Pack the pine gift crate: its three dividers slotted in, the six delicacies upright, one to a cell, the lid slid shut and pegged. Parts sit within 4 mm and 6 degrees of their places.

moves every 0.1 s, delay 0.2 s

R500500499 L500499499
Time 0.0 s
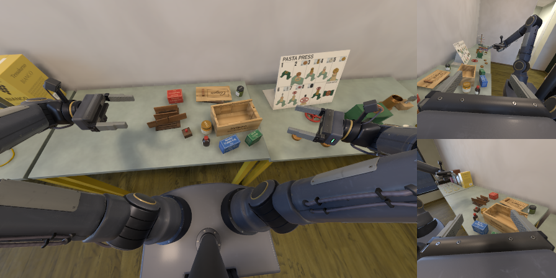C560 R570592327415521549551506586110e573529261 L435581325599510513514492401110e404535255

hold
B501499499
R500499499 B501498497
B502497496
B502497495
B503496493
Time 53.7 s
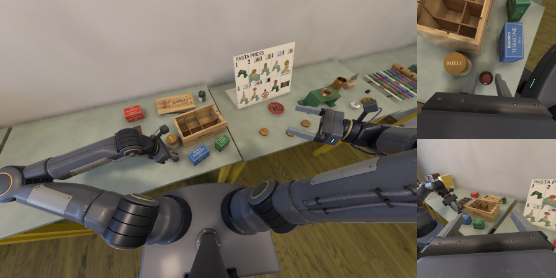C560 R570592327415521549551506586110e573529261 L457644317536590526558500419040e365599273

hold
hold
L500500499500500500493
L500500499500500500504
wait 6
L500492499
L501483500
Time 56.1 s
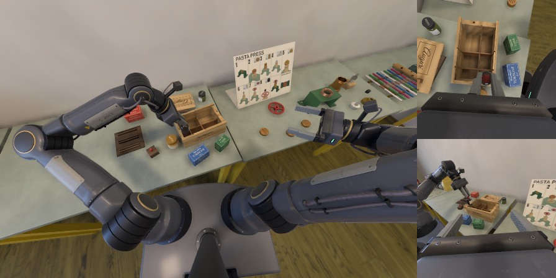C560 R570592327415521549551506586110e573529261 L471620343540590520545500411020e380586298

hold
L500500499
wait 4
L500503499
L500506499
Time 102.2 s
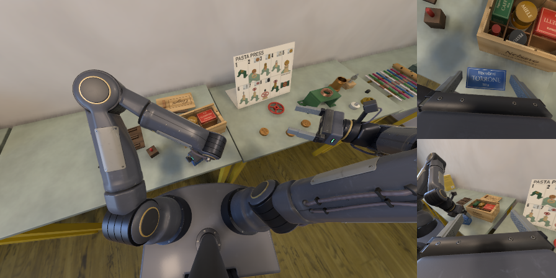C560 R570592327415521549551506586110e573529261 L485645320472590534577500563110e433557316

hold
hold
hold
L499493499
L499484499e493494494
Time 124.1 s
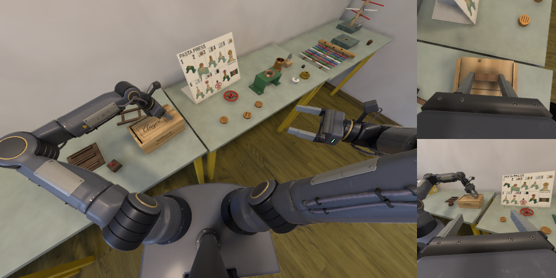C560 R570592327415521549551506586110e573529261 L445637369536588532567500426055e375584289

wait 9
L499497498
L498498496501500499500
L496498495
L495497495
hold
L499498498
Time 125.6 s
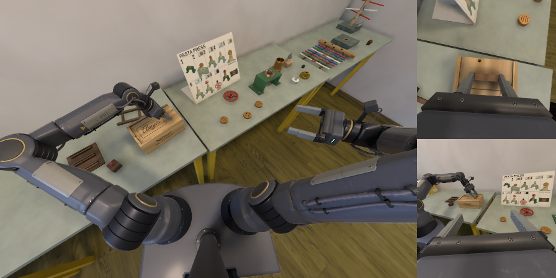C560 R570592327415521549551506586110e573529261 L443637368536588532567500426055e374584288

hold
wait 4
L500499498501499500513
hold
hold
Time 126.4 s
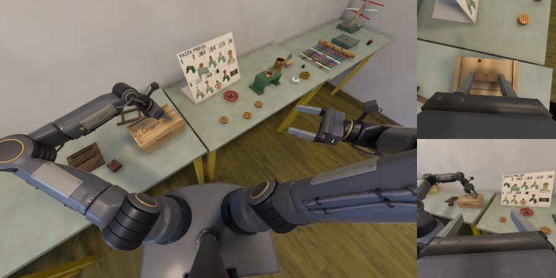C560 R570592327415521549551506586110e573529261 L443637368536588532567500426055e374584287

L499499499
hold
hold
hold
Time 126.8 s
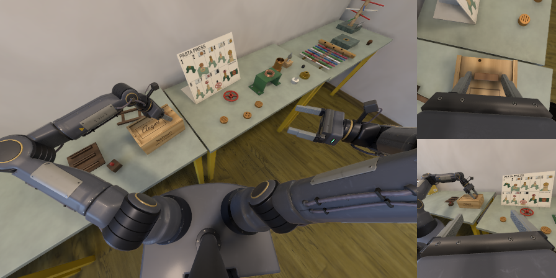C560 R570592327415521549551506586110e573529261 L443637368536587533567500426068e374583287

hold
L500492499
L498484497
L490476488499496500500e498487485
L480474477497491501467e495481472
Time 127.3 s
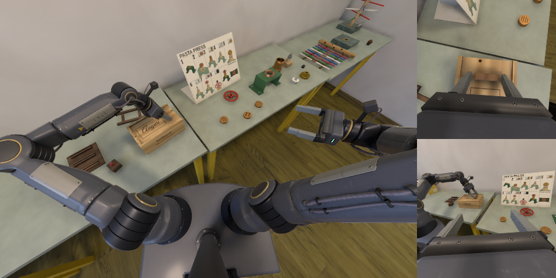C560 R570592327415521549551506586110e573529261 L443635367536587533568500426068e374583287

L469481466496486502500e493478458
L462494460495484502500
L460503457494483502500
L459507456494482502500
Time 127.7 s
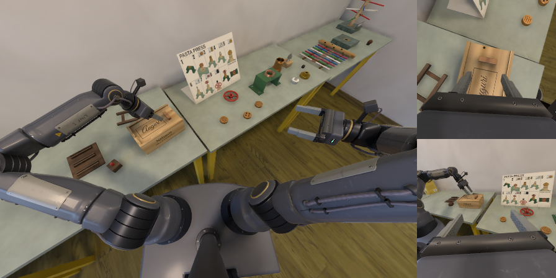C560 R570592327415521549551506586110e573529261 L433627357529589534578499438064e372575275

L460509456495482502500
L459509455494482503500
L459509455494482503500
L459509456494483502500
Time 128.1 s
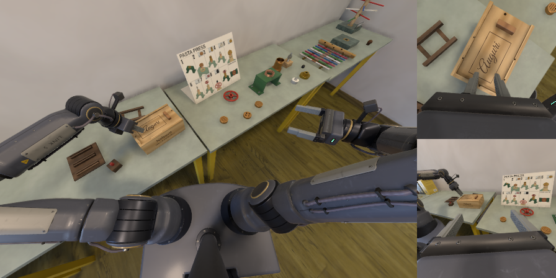C560 R570592327415521549551506586110e573529261 L415630338517593533592497461035e372568251

L460510456494483502500e511500454
L460512456494482503500
L463515459495484503500
L469517466496487502500
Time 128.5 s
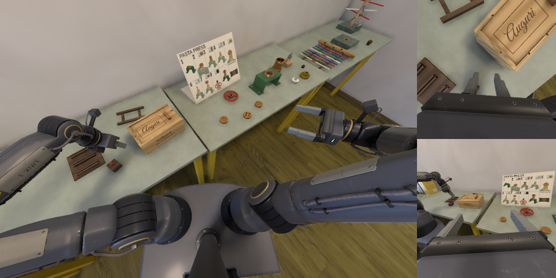C560 R570592327415521549551506586110e573529261 L398634319506596528599498487035e377565229

L479517477497491501500
L490515489498495501500
L497508496
hold
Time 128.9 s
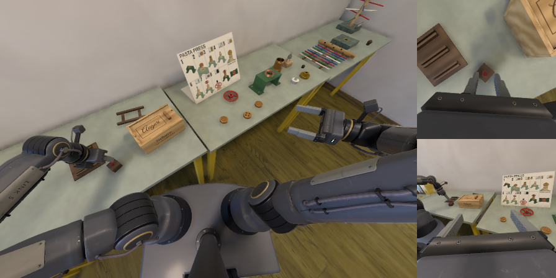C560 R570592327415521549551506586110e573529261 L386642306499597523600500504035e381566217

hold
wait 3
L500500501
hold
hold
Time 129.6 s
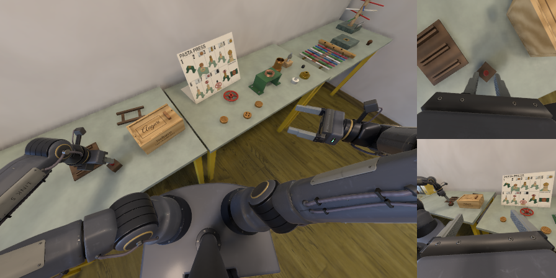C560 R570592327415521549551506586110e573529261 L386643306498597523600501505035e381566217

hold
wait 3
L500507500
L500514501
L500516501
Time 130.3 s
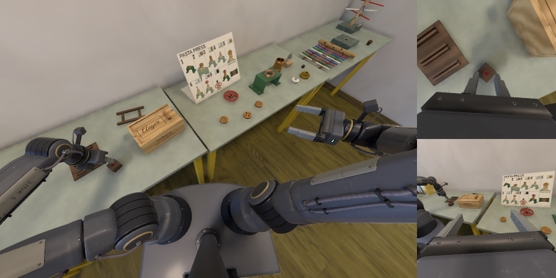C560 R570592327415521549551506586110e573529261 L386643306498597523600501505035e381566217

L500515501
L500511500
L500505499
L500502499
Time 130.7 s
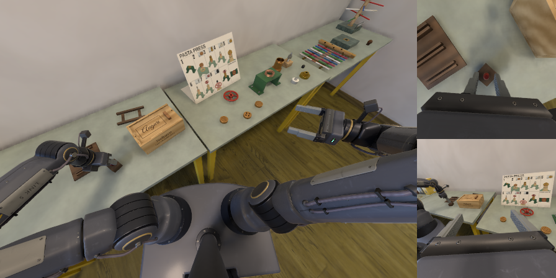C560 R570592327415521549551506586110e573529261 L386650306498597523600501505035e379568219

L500500500
hold
L500499500500500500465
hold
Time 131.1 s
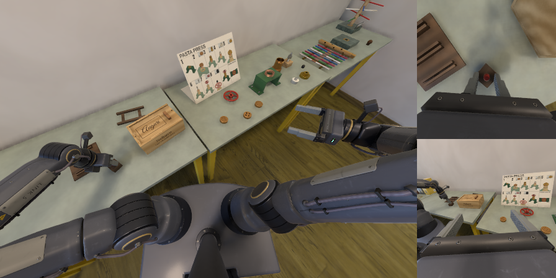C560 R570592327415521549551506586110e573529261 L386651306498597523600501505035e379568219

hold
hold
hold
hold
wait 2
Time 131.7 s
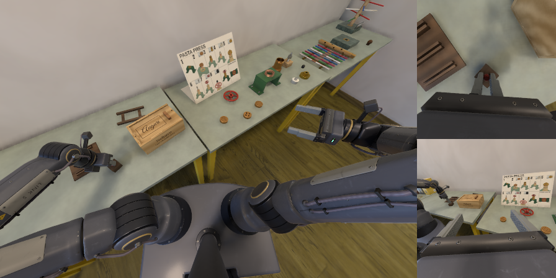C560 R570592327415521549551506586110e573529261 L386651306498597523600500505014e379568219

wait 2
L501492500
L502482500
L505468504500502500500
L511459512500504499500
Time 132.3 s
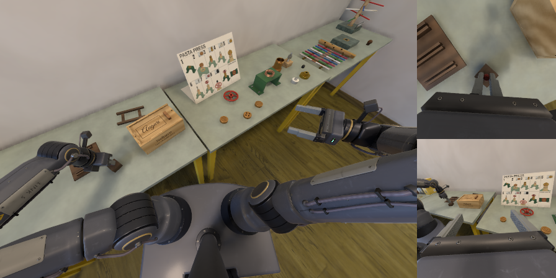C560 R570592327415521549551506586110e573529261 L386649306498597523600500505014e379568219

L523461526500509499500
L534467539500514500500
L540476546500516500500
L543482549500517500500
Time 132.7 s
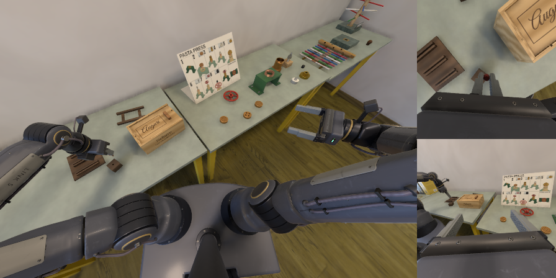C560 R570592327415521549551506586110e573529261 L393633315501597523600500495014e381563223

L544485550500518500500e494496563
L543486549501517500500e495504563
L544486549501517499500
L544486548501518500500
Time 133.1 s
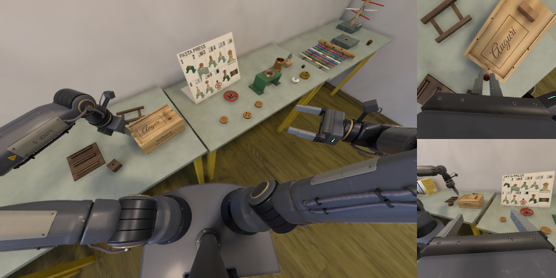C560 R570592327416521549551506586110e573529261 L413625338507597521594500467014e378559255

L543486548501518500500
L544487548501518500500
L544492549501518500500
L543501546501517500500
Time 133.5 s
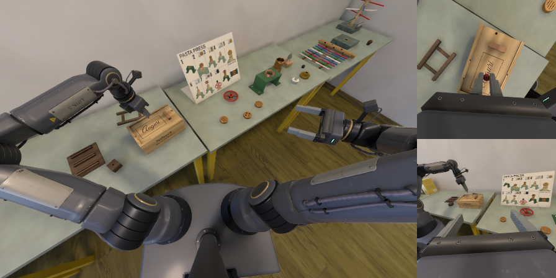C560 R570592327416522549551506586110e573529261 L429620357513597519584500446014e380563276

L535517537501513500500
L525530527501510500500e514527536
L513529514
L504520504501502499500
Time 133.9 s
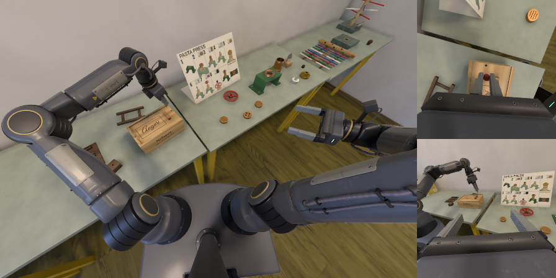C560 R570592327415521549551506586110e573529261 L446626377516597515569500427014e391574304

L501509500
L499503499
hold
hold
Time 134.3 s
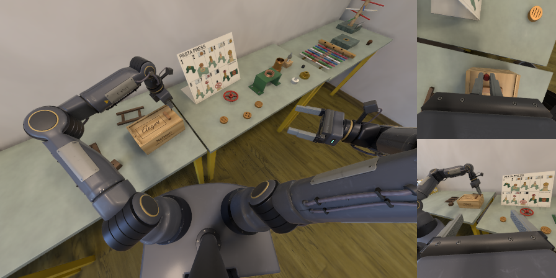C560 R570592327415521549551506586110e573529261 L448631378517597516567500426014e391577306

hold
hold
hold
L500499498
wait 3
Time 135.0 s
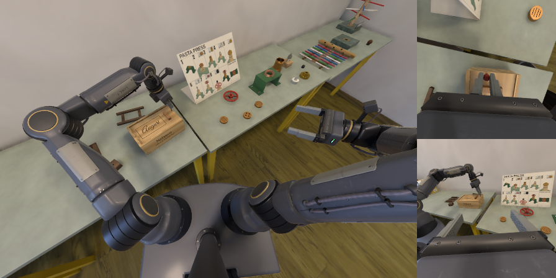C560 R570592327415521549551506586110e573529261 L447632378517597516567500426014e390577306

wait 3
L499501499
L499503499
L500505499
L500505499
L500505499
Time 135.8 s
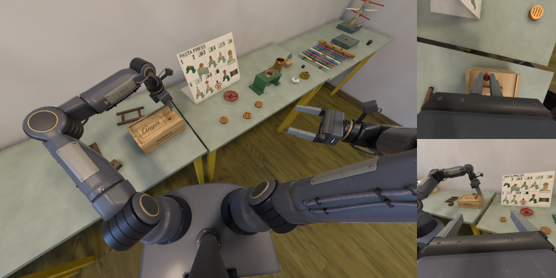C560 R570592327415521549551506586110e573529261 L447633378517597516567500426014e390578306

L500505499
L500507499
L499508499
L499508499
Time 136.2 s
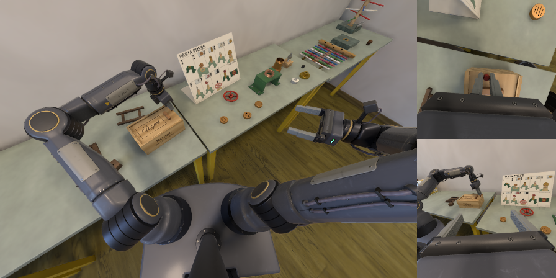C560 R570592327415521549551506586110e573529261 L447635378517597516567500426014e390579306

L500507499
L500507499
L500506499
hold
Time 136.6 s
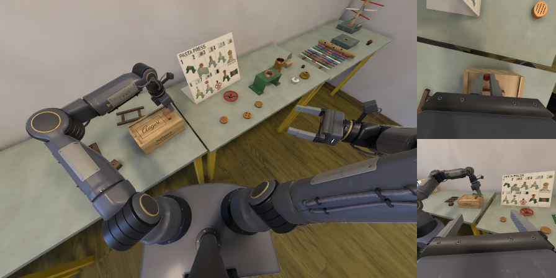C560 R570592327415521549551506586110e573529261 L447638378517597516567500426014e390580307

hold
L499501498
L499500498500501501512
hold
L500499499499500500500
hold
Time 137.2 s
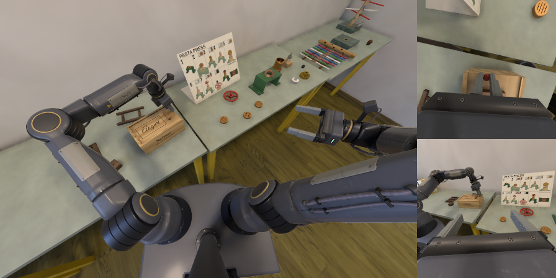C560 R570592327415521549551506586110e573529261 L447638378517597516567500426014e389580307

L500499499500500500500
hold
L499498499
L500492499
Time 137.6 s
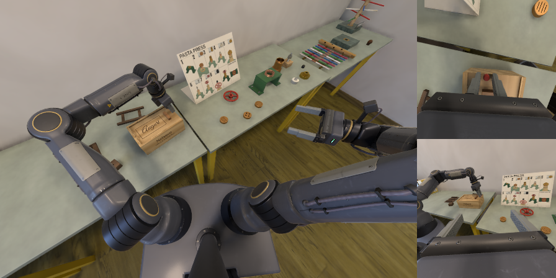C560 R570592327415521549551506586110e573529261 L447638378517597515567500426026e390580307

L500483498
L500469495
L500457489
L499457478
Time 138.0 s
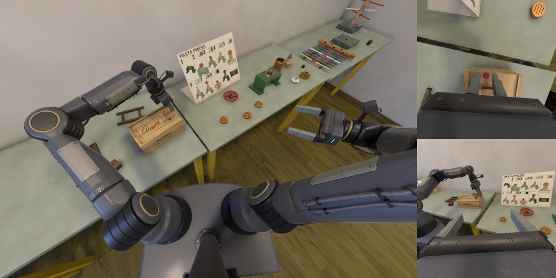C560 R570592327415521549551506586110e573529261 L447631377517597515567500426026e390576305

L499462471
L499473474e495486483
L500483483
L500493492
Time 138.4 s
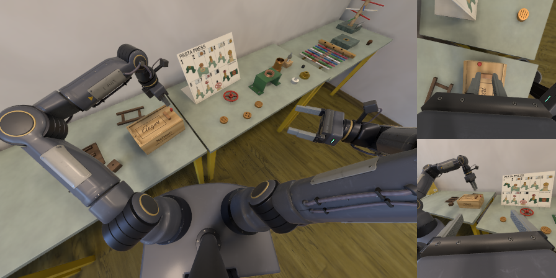C560 R570592327415521549551506586110e573529261 L447616368517597516567500426026e390569299

L500497497
hold
hold
hold
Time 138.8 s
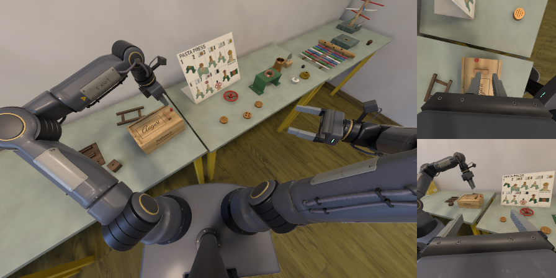C560 R570592327415521549551506586110e573529261 L447613365517597515567500426026e389566296

hold
hold
hold
hold
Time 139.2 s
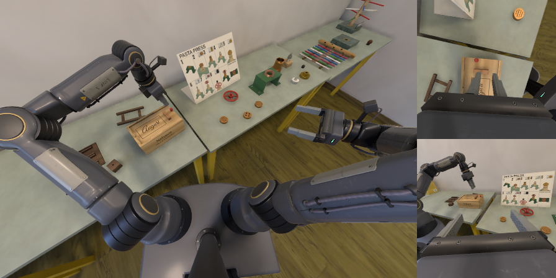C560 R570592327415521549551506586110e573529261 L447613365517597515567500426026e389566296

hold
hold
hold
hold
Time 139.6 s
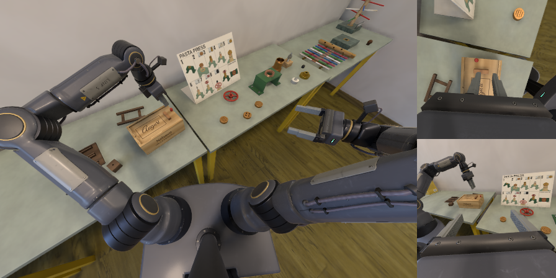C560 R570592327415521549551506586110e573529261 L447613365517597515567500426026e389566296

done
